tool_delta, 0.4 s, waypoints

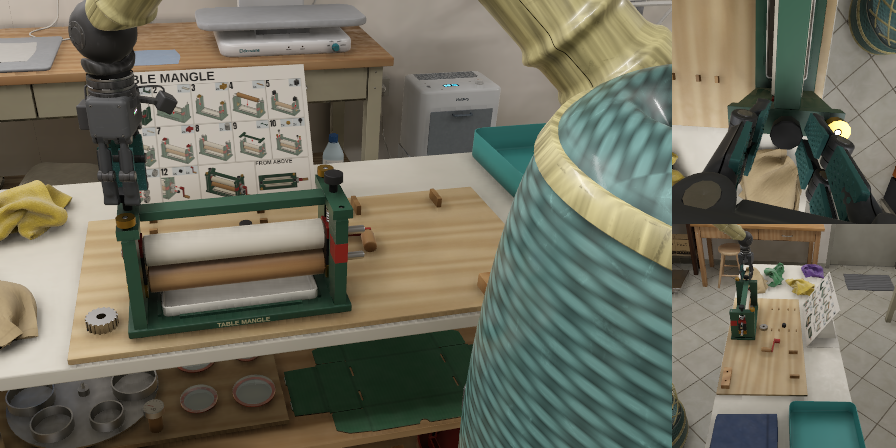R -305 460 927, 0 100 0, 1 0 -100, 39. Base. Camera 706, 1 49 87, 100 -2 0

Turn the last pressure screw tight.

R499500500499500403500 B500500500
